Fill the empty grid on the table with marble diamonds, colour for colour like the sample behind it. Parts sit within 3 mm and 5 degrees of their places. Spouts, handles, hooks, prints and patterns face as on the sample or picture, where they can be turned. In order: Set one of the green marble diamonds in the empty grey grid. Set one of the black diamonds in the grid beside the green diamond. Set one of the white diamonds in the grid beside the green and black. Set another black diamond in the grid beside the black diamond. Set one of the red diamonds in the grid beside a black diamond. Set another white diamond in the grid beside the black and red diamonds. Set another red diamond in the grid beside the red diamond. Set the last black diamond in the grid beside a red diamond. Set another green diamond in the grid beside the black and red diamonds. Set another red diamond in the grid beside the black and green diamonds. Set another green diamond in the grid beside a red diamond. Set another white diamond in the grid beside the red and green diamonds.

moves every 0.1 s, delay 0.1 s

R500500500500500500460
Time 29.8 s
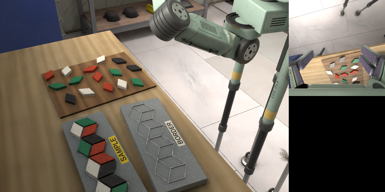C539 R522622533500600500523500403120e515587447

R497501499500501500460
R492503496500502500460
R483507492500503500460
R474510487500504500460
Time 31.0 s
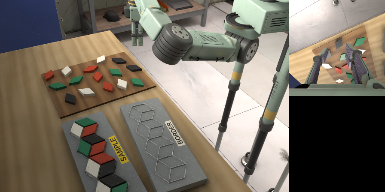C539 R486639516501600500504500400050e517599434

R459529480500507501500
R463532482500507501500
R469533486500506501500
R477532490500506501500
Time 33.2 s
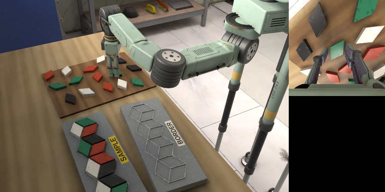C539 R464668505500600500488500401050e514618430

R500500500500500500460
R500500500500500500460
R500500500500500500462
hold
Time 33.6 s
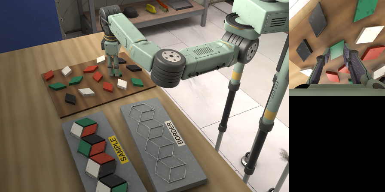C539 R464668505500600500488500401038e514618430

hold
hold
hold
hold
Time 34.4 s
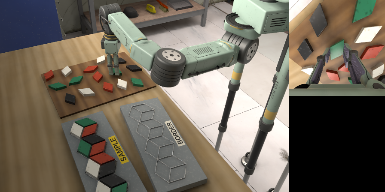C539 R464666505500600500488500401037e514617430

R510469475500491500500e520476483
R515474463500487500500e532473473
R519483454500485500500e538479469
R521490450500485499500
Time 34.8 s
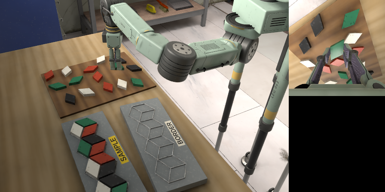C539 R468654496499600500500500400037e522608424

R521495449500485499500
R521498448500484499500
R521499449500484499500
R521500449500484499500
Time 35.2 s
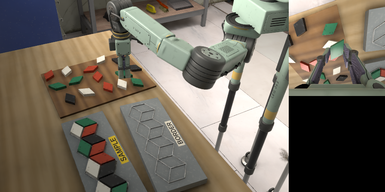C539 R477652475500600500522500402037e539606411

R522500449500484500500
R522500448499484500500
R521500448499484500500
R521500449500485499500
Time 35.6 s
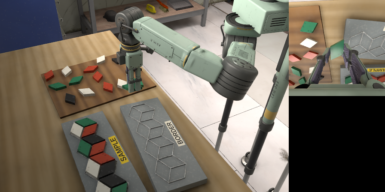C539 R486651454499600500544501410037e558608402

R521500449500485499500e546492493
R521500448499484500500e547483498
R521499449499484500500e544488499
R521499449500484500500e537498499
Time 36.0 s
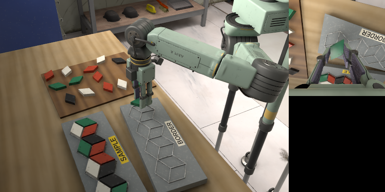C539 R495652432500600500563500422037e577605399

R521500448500484499500
R522500448500484500500
R521500449499485500500
R521500450499485500500
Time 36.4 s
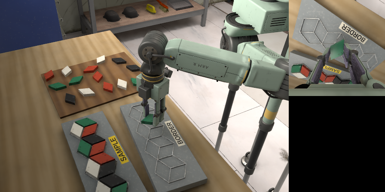C539 R504651411500600501579501438037e592606399

R521501450499484499500
R521502448500484500500
R519504451500485500500
R518507455499485500500
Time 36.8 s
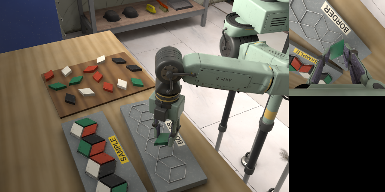C539 R512652390500600501590500457037e601607399

R516511463499486500500
R512513471499487500500
R507513482499490500500
R503511491499494499500
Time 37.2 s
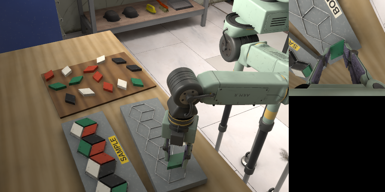C539 R519656374500600501597501477037e605610400

R501507498500497500500
R500503500500499500500
hold
hold
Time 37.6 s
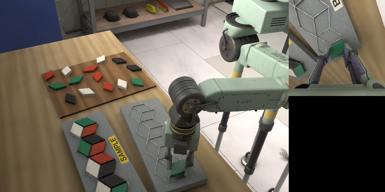C539 R520659372500600500598500483037e605611399

R500502500
R500505500
R500508500
R500508500
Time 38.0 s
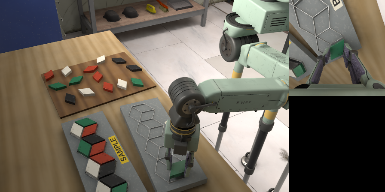C539 R520660372500600500598500482037e605612399

R500506500
R500504500
R500503500
R500502500
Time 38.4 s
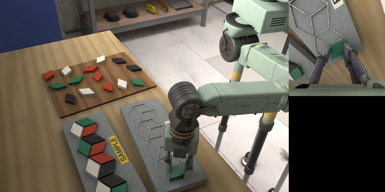C539 R520663372500600500598500482037e605613399

hold
hold
R500501500500500500513
hold
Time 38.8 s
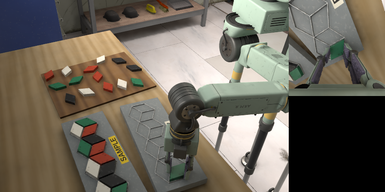C539 R520663372500600500598500482037e606613399

R500500500
hold
hold
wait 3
R500494500500499500500
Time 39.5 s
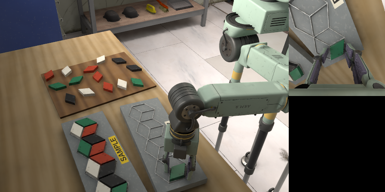C539 R520663372500600500598500482050e606613399

R500488502500497500500
R498480510500495500500
R495476520500493500500
R491478534500492500500
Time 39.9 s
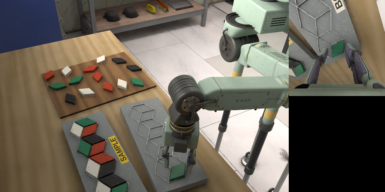C539 R520658374500600500599500487050e605611400

R488483545500491500500
R488491551500491500500
R487495553501492500500
R487498554501492500500e490487502
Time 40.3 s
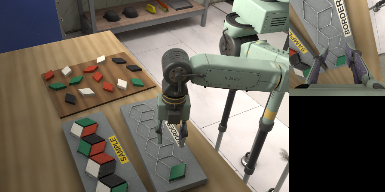C539 R515652393500600499600500500050e604605401

R486499555501491500500
R486500555501491500500
R486500555501491500500
R486500554501491500500
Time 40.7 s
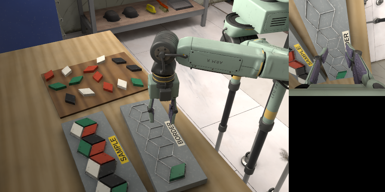C539 R509651415500600499599500512050e599600401

R486500555501491500500e472495499
R486500555500492500500e467502497
R486501555501492500500
R486501554501491500500e462498502
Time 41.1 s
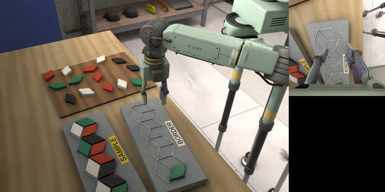C539 R503651438500600499597500524050e588597401

R487500553501491500500e458502503
R487500554500491501500e455500506
R486500555500491501500e451504508
R486500555501491500500e450500513
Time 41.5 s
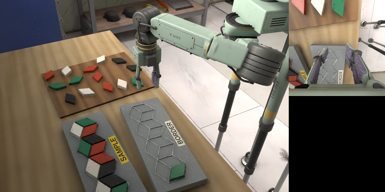C539 R498651460500600499593500537050e570596403

R486500555501491500500e448504516
R486500553500491500500e450503519
R487500554501492501500e452500524
R486502554501491501500e452502527
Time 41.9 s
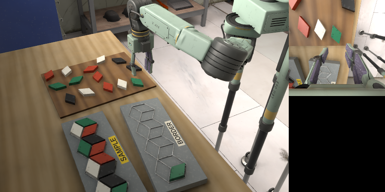C539 R492651483500600499588500548050e549597409

R487504552500491500500e453506529
R487508551500491500500e456503533
R488511547501492500500e465499532
R491516537501492501500e474500526
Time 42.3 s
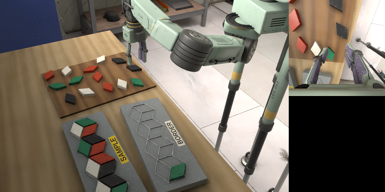C539 R487654504501600499581500559050e529598422

R493520527501493501500
R496519515501495501500
R498514506500497500500
R500507500500498500500
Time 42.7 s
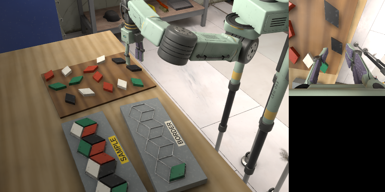C539 R484661514500600500575500566050e520598431

hold
hold
R500500500
hold
R500504500500501500500
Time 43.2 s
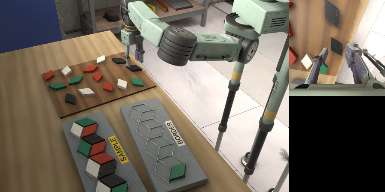C539 R484662514500600500575500567050e520599431

R500509500500502500500
R500512500
R500512500
R500509500
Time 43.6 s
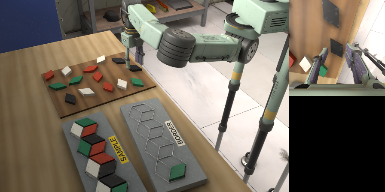C539 R484666514500600500576500565050e519600431

R499506500
R499503500
R500501500
hold
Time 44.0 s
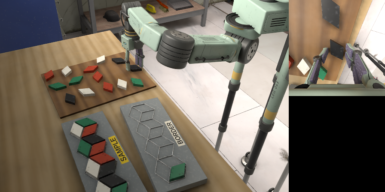C539 R484668514500600500576500565050e519602431

R500500500500500500460
R500500500500500500460
R500500500500500500460
R500500500500500500460
R500500500500500500462
